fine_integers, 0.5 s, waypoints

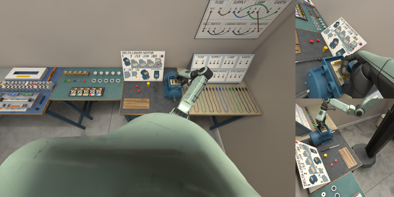R 709 -67 189, 4 4 -100, 63 77 5, 0, tips 12 47 128, 34 65 130, 8 53 86, -14 49 77. Base. Camera 92 20 914, 46 15 -88, 31 -95 0
70909,-6707,18877,10466,29365,755,0,1193,4695,12834,3425,6514,12996,825,5303,8623,-1353,4942,7655,0,0,0

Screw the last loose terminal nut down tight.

70909,-6710,18878,10468,29364,754,0,1864,5025,12735,2981,6107,12815,824,5304,8559,-1352,4944,7607,-50,-2,1
